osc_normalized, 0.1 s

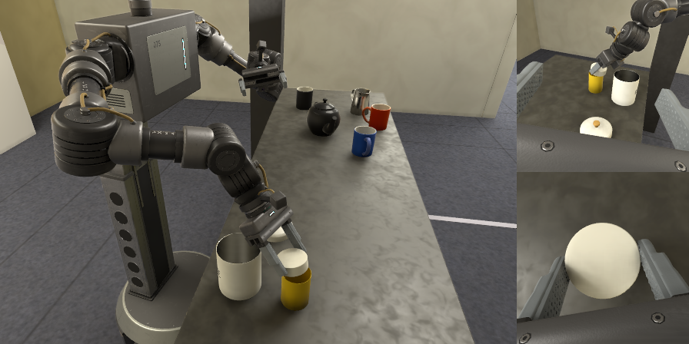R 651 -428 114, 62 -17 -77, -28 -96 -1, 66. L 442 -5 334, 44 -90 -7, -89 -42 -17, 110. Camera 777 -965 651, -30 81 -51, 94 35 0

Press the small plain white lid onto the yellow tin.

[0.008, -0.002, -0.020, 0.000, 0.000, 0.000, 0.09, 0.000, 0.000, 0.000, 0.000, 0.000, 0.000, -1.00]
